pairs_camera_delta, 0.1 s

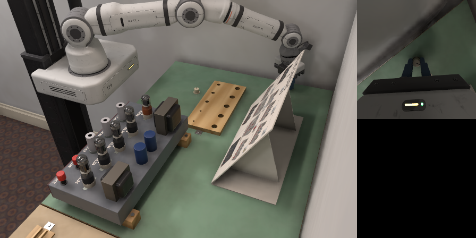R 441 -137 1375, 17 72 67, 53 51 -68, 19. Base. Camera 795, -6 -78 -62

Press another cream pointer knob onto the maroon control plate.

position x=+0 y=+0 z=+0 grip=-19 | base forward=+0 left=+0 turn_left=+0.0
